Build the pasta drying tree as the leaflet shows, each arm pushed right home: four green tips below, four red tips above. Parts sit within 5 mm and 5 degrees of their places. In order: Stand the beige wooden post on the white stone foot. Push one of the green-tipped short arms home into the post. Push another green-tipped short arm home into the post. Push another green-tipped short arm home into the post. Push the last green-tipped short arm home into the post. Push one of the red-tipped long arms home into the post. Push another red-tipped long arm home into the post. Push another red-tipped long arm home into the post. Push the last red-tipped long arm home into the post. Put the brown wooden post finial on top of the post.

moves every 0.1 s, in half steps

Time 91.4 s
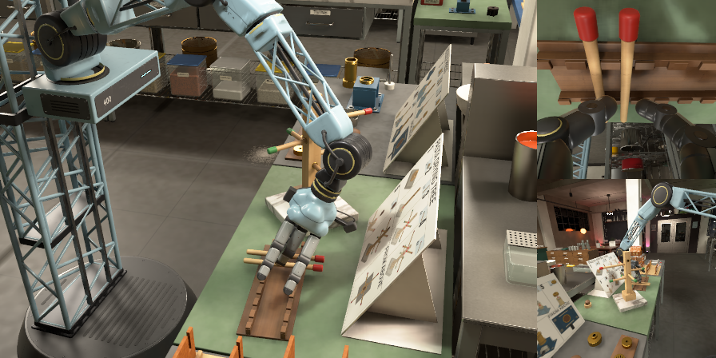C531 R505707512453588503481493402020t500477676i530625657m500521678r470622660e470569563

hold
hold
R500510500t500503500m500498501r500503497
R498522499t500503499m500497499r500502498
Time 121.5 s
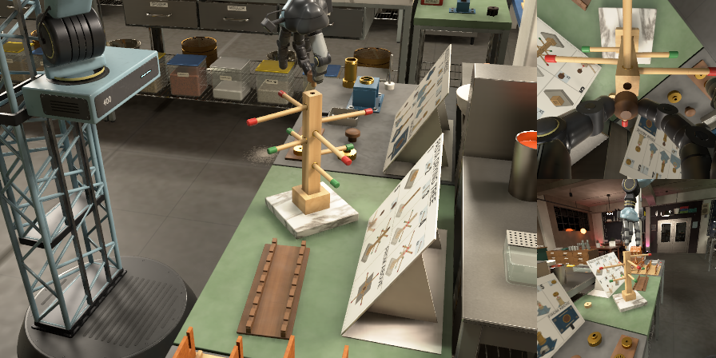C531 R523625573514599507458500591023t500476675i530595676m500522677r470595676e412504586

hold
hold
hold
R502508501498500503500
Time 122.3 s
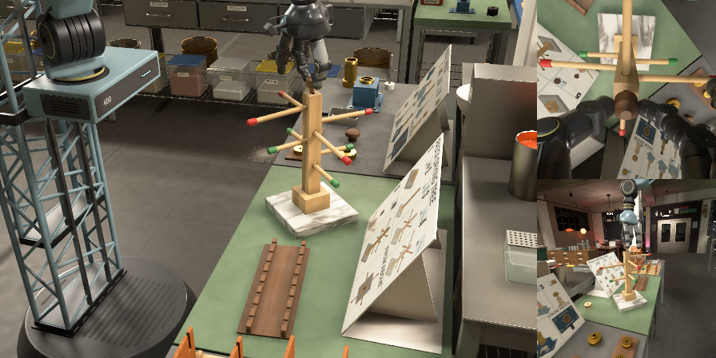C531 R523628573510599505457500590023t500476675i530595676m500522677r470595676e415506585

R500514500
R500518500
R498516499
R498512499
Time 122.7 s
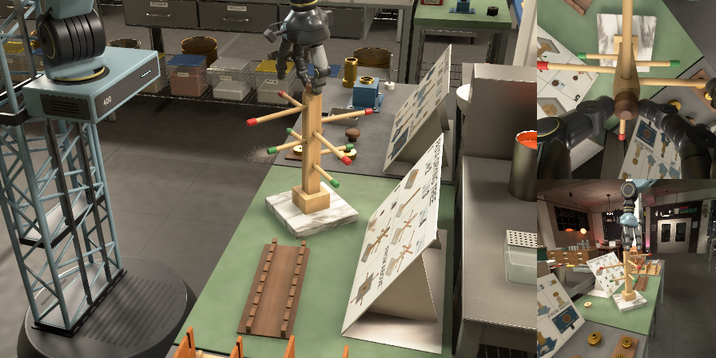C531 R523631573510599506457500590023t500476675i530595676m500522677r470595676e416506584

R500510500
R500506500
R500502500
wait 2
R500500500t500509497m500486495
Rt500499500m500499500
Rm500501500
R500500500
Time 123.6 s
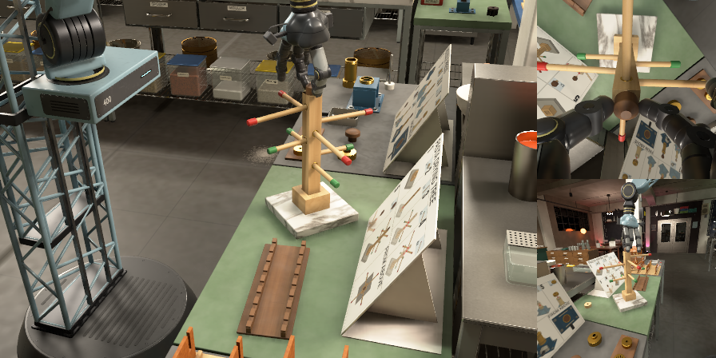C531 R523632573510599505457500590027t500473675i530595676m500524678r470595676e416507584

Rt500499500
Rm500500499
R500498500t500495500i500502499m500505500r500502499
R500496500t500490500i500515492m500511500r500515492
R498484499t500487500i500517491m500513500r500517491
R495470497t500487500i500516490m500512500r500516490
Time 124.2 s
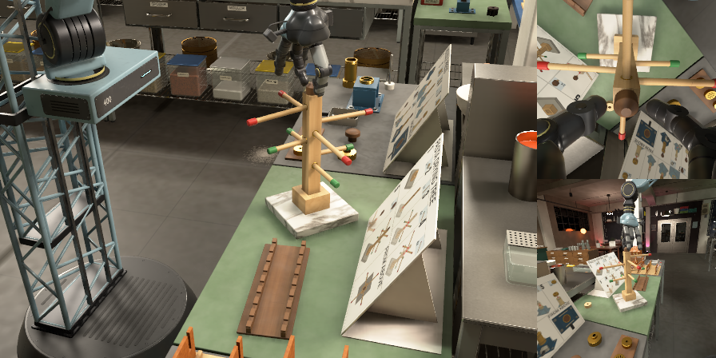C531 R523630573510599505457500590048t500463675i530609669m500535678r470609669e416506584

R485450493t500488500i500515489m500511500r500515489
R477434488t500488500i500513490m500511500r500513490
R465422481t500488500m500511500
R455418477t500492500
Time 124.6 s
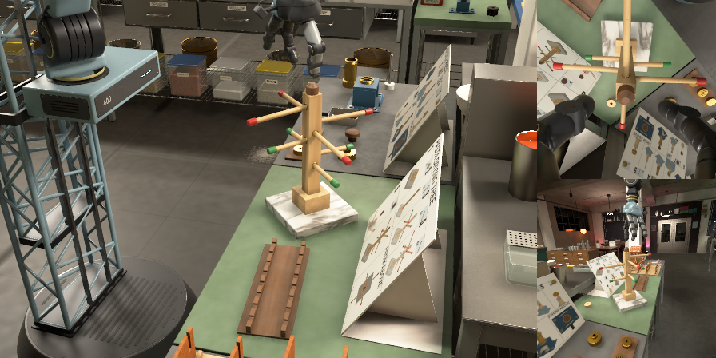C531 R517616570511599505457500590075t500450675i530623658m500548678r470623658e407502589

R452428475500500500500r500502498
R455442477i500501499
R467462482
R478476486
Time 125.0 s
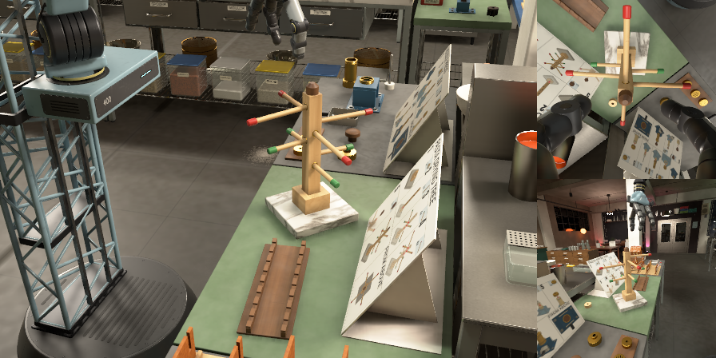C531 R508604566511599505457500590080t500447675i530624657m500550678r470624657e398497596

R488490493
hold
hold
hold
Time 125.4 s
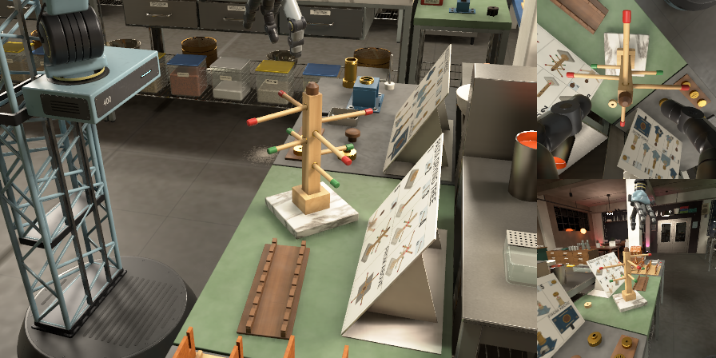C531 R507604566511599505457500590080t500447675i530624657m500550678r470625657e397497597

hold
hold
hold
hold
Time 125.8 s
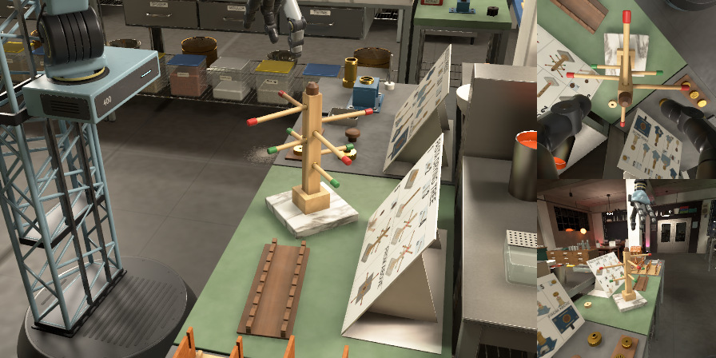C531 R507604566511599505457500590080t500447675i530624657m500550678r470625657e397497597

hold
hold
hold
hold
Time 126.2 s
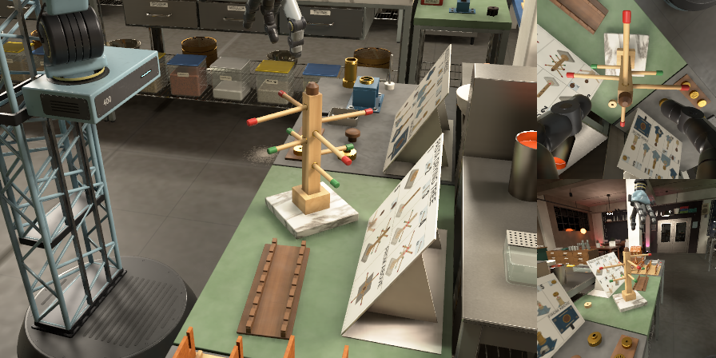C531 R507604566511599505457500590080t500447675i530624657m500550678r470625657e397497597

done
